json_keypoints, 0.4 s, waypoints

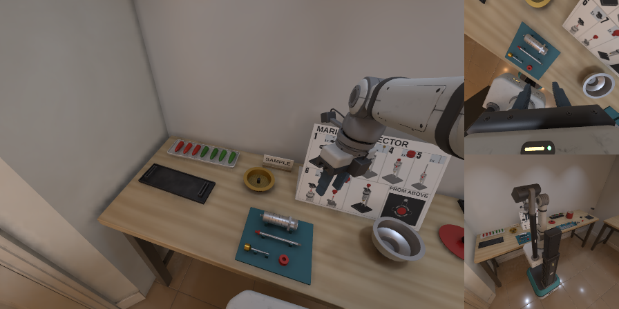R 371 32 292, -10 5 -99, 62 -78 -10, 44. Base. Head 16 43. Camera 3 173 693, 70 20 -68, 27 -96 0
{"arm": {"points": [383.2, 25.0, 410.9, 351.5, 56.3, 295.0, 390.9, 6.8, 288.3]}, "base": [0.0, 0.0, 0.000], "head": [0.274, 0.750]}

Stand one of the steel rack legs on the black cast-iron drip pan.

{"arm": {"points": [395.7, -72.7, 373.5, 358.6, -42.0, 259.1, 406.8, -82.5, 250.2]}, "base": [0.1, 0.0, 0.000]}
